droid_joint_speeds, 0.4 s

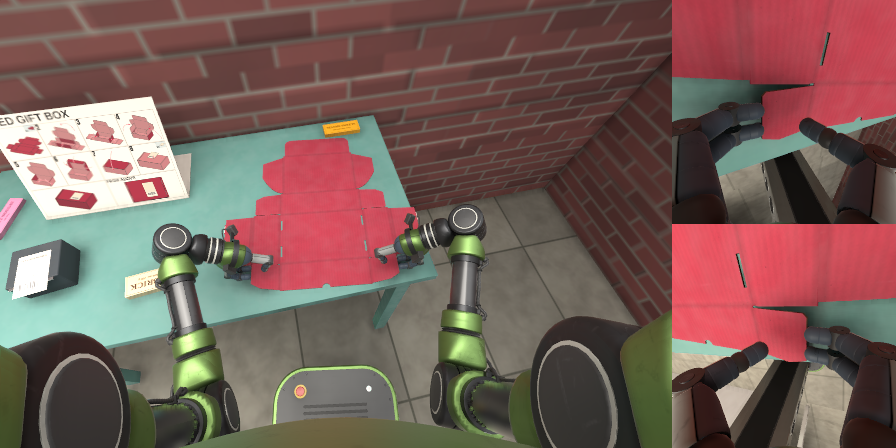R joints 14 -3 103 63 -109 91, 428 -163 32, -2 36 -93, 4 -93 -36, 35, tips 0 -24 130, 12 28 133, -12 28 133. L joints 20 -5 106 63 -110 91, 415 192 33, 2 -35 -94, 4 -93 35, 34, tips 0 24 129, 12 -27 132, -12 -28 132. Torso joints 647. Base. Camera 99 -3 816, 50 -2 -86, -4 -100 0

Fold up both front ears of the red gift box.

[0.00, 0.01, 0.02, 0.39, 0.02, 0.15, 0.80, 0.000, 0.000, 0.000, 0.000, -0.007, -0.004, 0.000, -0.008, -0.005, 0.00, 0.01, 0.02, 0.38, 0.02, 0.16, 0.79, 0.000, 0.000, 0.000, 0.000, 0.007, -0.003, 0.000, 0.007, -0.004, -0.001, 0.000, 0.000, 0.000]
